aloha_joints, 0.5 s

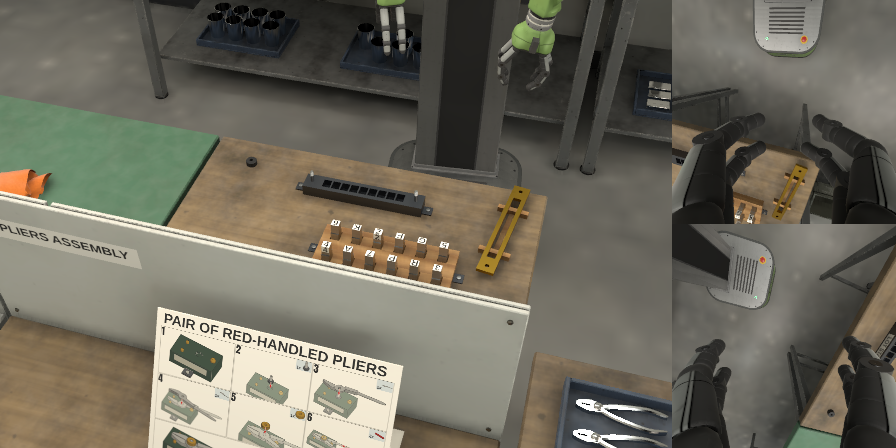R joints -3 -60 91 86 115 157 99, 348 -174 226, 2 5 -100, 96 28 4, 126, tips 18 -74 147, 18 74 147, -18 74 147, -18 -74 147. L joints -2 -37 87 61 135 142 43, 430 141 186, 0 -17 -99, -4 98 -17, 52, tips 18 39 147, 18 -29 147, -18 -29 147, -18 29 147. Torso joints 809. Base. Camera 2066 66 1330, -68 -16 -71, -20 98 -3
[-0.040, -0.642, 1.511, 1.064, 2.349, 2.485, 0.744, 0.41, 0.018, 0.039, 0.147, 0.018, -0.029, 0.147, -0.018, -0.029, 0.147, -0.018, 0.029, 0.147, -0.045, -1.042, 1.595, 1.503, 2.005, 2.745, 1.735, 1.00, 0.018, -0.074, 0.147, 0.018, 0.074, 0.147, -0.018, 0.074, 0.147, -0.018, -0.074, 0.147, 0.809, 0.000, 0.000, 0.000]

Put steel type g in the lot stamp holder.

[0.046, -0.546, 1.502, 0.977, 2.378, 2.531, -0.127, 0.23, 0.018, 0.026, 0.147, 0.018, -0.025, 0.147, -0.018, -0.025, 0.147, -0.018, 0.024, 0.147, -0.043, -1.039, 1.588, 1.506, 2.009, 2.741, 1.736, 1.00, 0.018, -0.074, 0.147, 0.018, 0.074, 0.147, -0.018, 0.074, 0.147, -0.018, -0.074, 0.147, 0.811, 0.000, 0.000, 0.000]
